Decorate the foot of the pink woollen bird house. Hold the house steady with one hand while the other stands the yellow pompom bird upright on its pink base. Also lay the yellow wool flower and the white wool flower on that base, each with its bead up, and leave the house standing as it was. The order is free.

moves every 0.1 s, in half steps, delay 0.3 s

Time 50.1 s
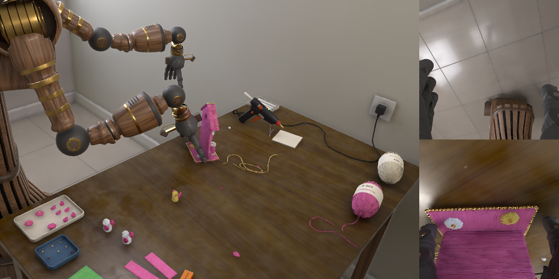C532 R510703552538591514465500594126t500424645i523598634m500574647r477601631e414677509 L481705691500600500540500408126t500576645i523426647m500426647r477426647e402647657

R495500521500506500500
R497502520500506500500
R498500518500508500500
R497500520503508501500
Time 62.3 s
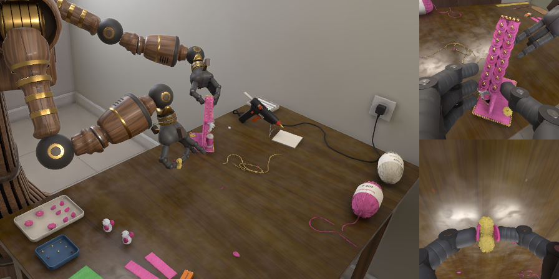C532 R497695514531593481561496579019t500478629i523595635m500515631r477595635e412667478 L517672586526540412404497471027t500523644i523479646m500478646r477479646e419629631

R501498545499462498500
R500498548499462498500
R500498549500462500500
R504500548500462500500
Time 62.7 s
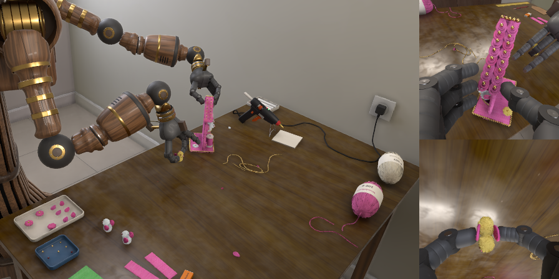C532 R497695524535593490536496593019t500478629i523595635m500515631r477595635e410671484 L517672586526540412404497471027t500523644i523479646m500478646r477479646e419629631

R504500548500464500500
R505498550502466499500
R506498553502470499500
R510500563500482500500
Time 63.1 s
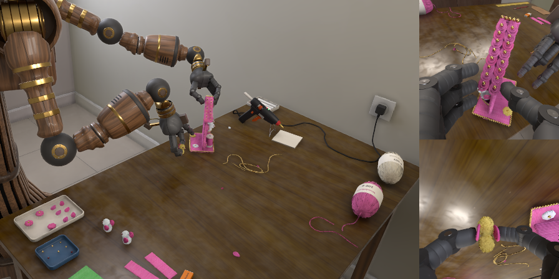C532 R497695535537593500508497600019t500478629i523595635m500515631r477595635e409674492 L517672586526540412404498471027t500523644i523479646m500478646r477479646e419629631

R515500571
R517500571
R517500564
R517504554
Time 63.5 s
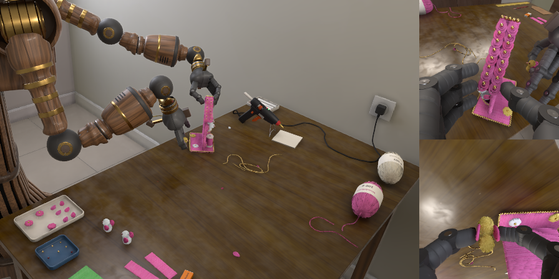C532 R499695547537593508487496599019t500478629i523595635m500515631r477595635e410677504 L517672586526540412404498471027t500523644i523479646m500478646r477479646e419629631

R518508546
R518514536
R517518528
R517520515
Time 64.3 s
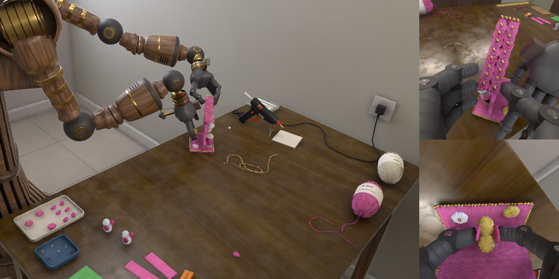C532 R507700568537593508487496599019t500478629i523595635m500515631r477595635e413677530 L517672586526540412404497471027t500523644i523479646m500478646r477479646e419629631

hold
hold
hold
hold
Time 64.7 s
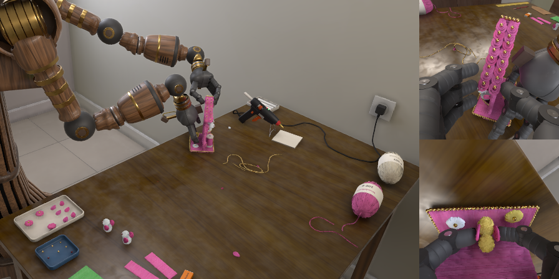C532 R509703568537593508487496599019t500478629i523595635m500515631r477595635e413677530 L517672586526540412404497471027t500523644i523479646m500478646r477479646e419629631

Rm500498499
Rt500501500m500499500
Rt500499500m500501500
Rt500497500m500502500
Rt500496500m500504500
Rt500495500m500505500
Rt500489501i500504497m500514500r500503497
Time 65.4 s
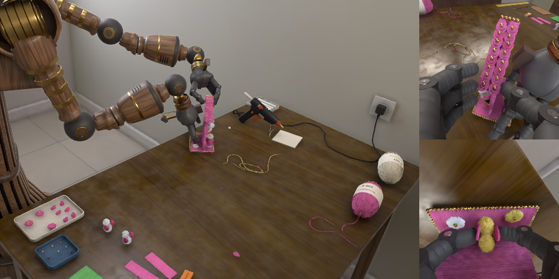C532 R509703568537593508487496599020t500478629i523595635m500516631r477595635e413677530 L517672586526540412404498471027t500523644i523479646m500478646r477479646e419629631

Rt500492500i500506496r500505496
Ri500506496r500506495
Ri500504497
hold
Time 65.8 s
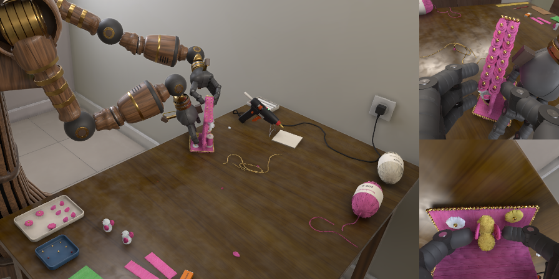C532 R509703568537593508487496599036t500471629i523597634m500525631r477596634e413677530 L517672586526540412404497471027t500523644i523479646m500478646r477479646e419629631

Ri500501499r500502499
hold
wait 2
Ri500502498r500501499
hold
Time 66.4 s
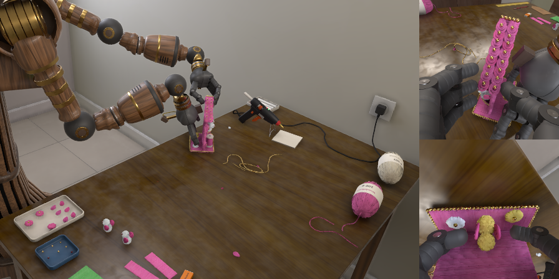C532 R509703568537593508487496599046t500467629i523601630m500531631r477602630e413677530 L517672586526540412404498471027t500523644i523479646m500478646r477479646e419629631

R497492499
R496484500r500502498
R491476499
R487474499
R482476498
R483480500
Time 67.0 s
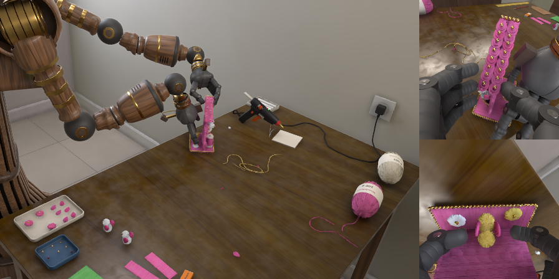C532 R509701568537593508487496599046t500467629i523601631m500531631r477601631e413677530 L517672586526540412404497471027t500523644i523479646m500478646r477479646e419629631

R489490500
hold
hold
R500498500
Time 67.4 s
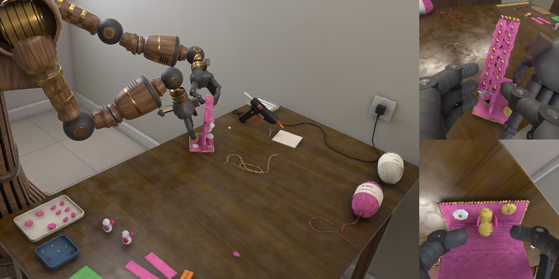C532 R505696568537593508487496599046t500467629i523601631m500531631r477601631e412677531 L517672586526540412404497471027t500523644i523479646m500478646r477479646e419629631

hold
hold
Lt500501500
Li500499500m500500501r500499500
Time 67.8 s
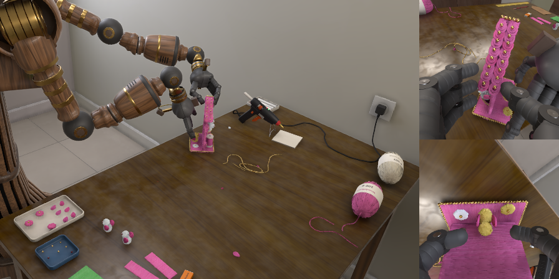C532 R505696568537593508487496599046t500467629i523601631m500531631r477601631e412677531 L517672586526540412404497471027t500523644i523479646m500478646r477479646e419629631

hold
hold
Lt500502500i500498500m500499499r500498500
Lm500499499
hold
Lm500499500
hold
hold
Lt500502500i500499500m500498500r500499500
hold
hold
Li500499500
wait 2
Rt500496506m500509511 Lt500509500i500491500m500491500r500491500
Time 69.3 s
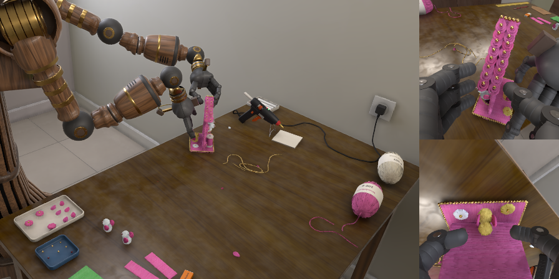C532 R505696568537593508487496599046t500467629i523601631m500531631r477601631e412677531 L517672586526540412404498471034t500527645i523475646m500475646r477475646e419629631

Rt500488515m500518516 Lt500517500i500483500m500482500r500482500
Rt500476515m500524513 Lt500524500i500476500m500476500r500475500
Rt500474510m500521506 Lt500521500i500479500m500479500r500479500
Rt500471503m500525501
Rt500482501m500519500 Lt500508500
Rt500489500
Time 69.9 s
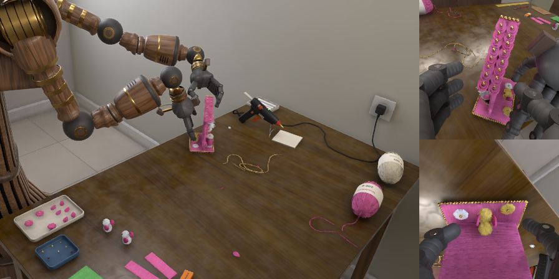C532 R505696568537593508487496599083t500451643i523601631m500552646r477601631e412677531 L517672586526540412404498471070t500544645i523456647m500456647r477456647e419629631

Rt500494500
Rt500496499
hold
hold
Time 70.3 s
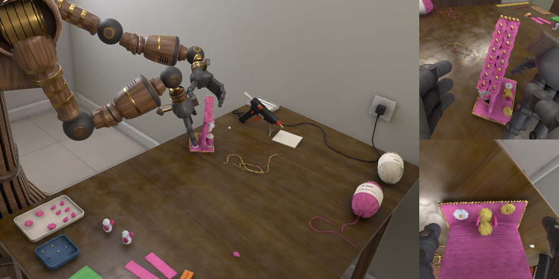C532 R505696568537593508487496599126t500428645i523601631m500574646r477601631e412677531 L517672586526540412404498471089t500554645i523447647m500447647r477448647e419629631

hold
Rt500499500
hold
L500498504
L500498515499498498500
L498500529496494495500
L497500540495492493500
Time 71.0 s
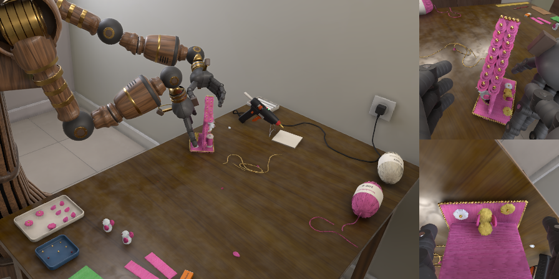C532 R505696568537593508487496599126t500424645i523601631m500574647r477601631e412677531 L517672586526540412404498471090t500554645i523447647m500447647r477447647e419629631

L495502547496490495500
L490504551497486499500
R502500499499502498500 L485510553500482506500
R506502500499504496500 L479514556506476515500
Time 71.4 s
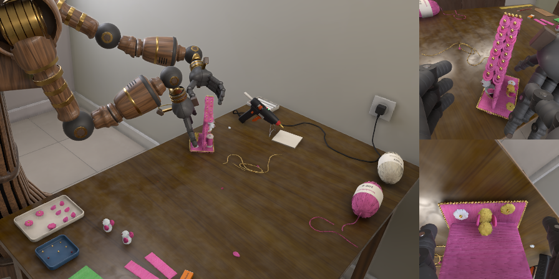C532 R505696568537593508487496599126t500424645i523601631m500574647r477601631e412677531 L517672592530538412405500468090t500554645i523447647m500447647r477447647e416636633

R509504501500508494500 L479514551507478519500
R511502500499510492500 L480514542507482517500
R511504500499510492500 L488510529504488511500
R511504500499508492500
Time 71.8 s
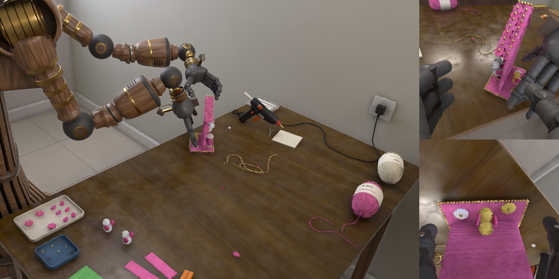C532 R506696568538592507488497599126t500424645i523601631m500574647r477601631e412677532 L514674604540541418411496455090t500554645i523447647m500447647r477447647e407648633

R511504500500508494500
R511504500498508494500 L500498500
R511502500498508494500 L500498500
R506502500500506494500
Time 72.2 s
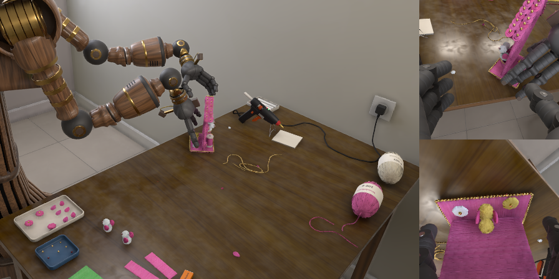C532 R508697568544590504495498600126t500424645i523601631m500574647r477601631e410677534 L512677610544547423416490446090t500554645i523447647m500447647r477447647e403653634

R506502500500506496500
R506502500499504496500
R506500500499504496500
hold
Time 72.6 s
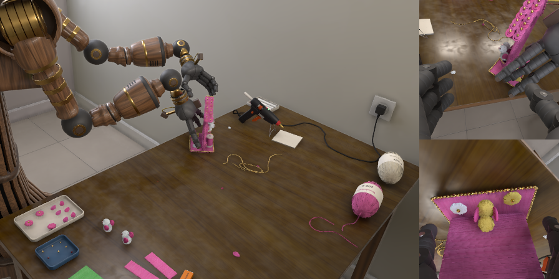C532 R510698568547588501501499600126t500424645i523601631m500574647r477601631e409677535 L512677611543547423416490447090t500554645i523447647m500447647r477447647e403652634

R502500499501502497500
hold
hold
hold
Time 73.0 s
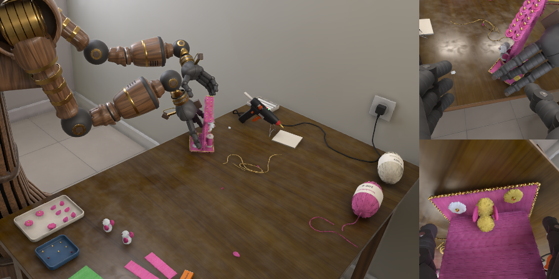C532 R512698567549587499504500600126t500424645i523601631m500574647r477601631e409677536 L512677610543547423416490447090t500554645i523447647m500447647r477447647e403652634

hold
R500512500
R498524501
R498524501
R500516500
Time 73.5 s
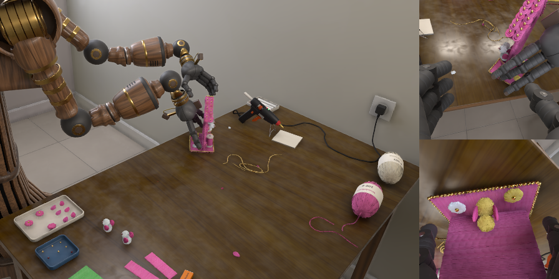C532 R512698567550587499504499600126t500424645i523601631m500574647r477601631e409677536 L512677610543547423416490447090t500554645i523447647m500447647r477447647e404652634

R499510498
R500502496
R499498492
R498498490500498500500
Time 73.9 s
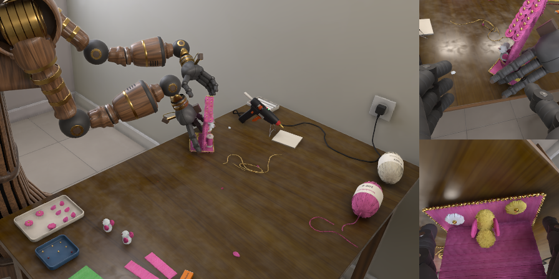C532 R512703567550587499504499600126t500424645i523601631m500574647r477601631e408678536 L512677610543547423416490447090t500554645i523447647m500447647r477447647e404652634

R500500489500496500500
R499500487500496500500
R500500485500494500500
R500500485500494500500m500497501
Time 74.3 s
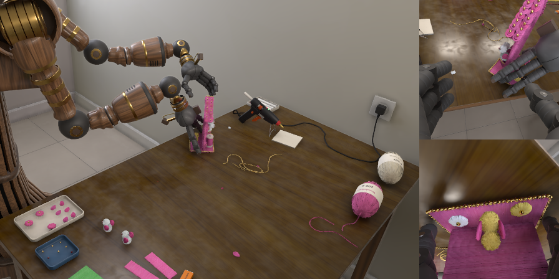C532 R512703566550587499504499600126t500424645i523601631m500574647r477601631e407678534 L512677610543547423416490447090t500554645i523447647m500447647r477447647e404652634

R500498483498494501500
R500498483498494501500m500496502
R501500480500494500500m500496502
R501500480500492500500m500496502
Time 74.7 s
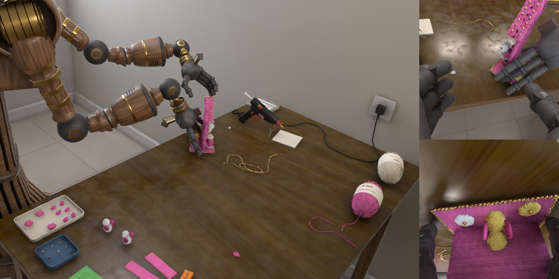C532 R512703563550587501500499600126t500424645i523601631m500577645r477601631e408679530 L512677610543547423416490447090t500554645i523447647m500447647r477447647e403652634

R501500480500492500500m500495502
R502500482500494500500m500494502
R503500481500494500500m500493502
R502500482500494500500m500493502
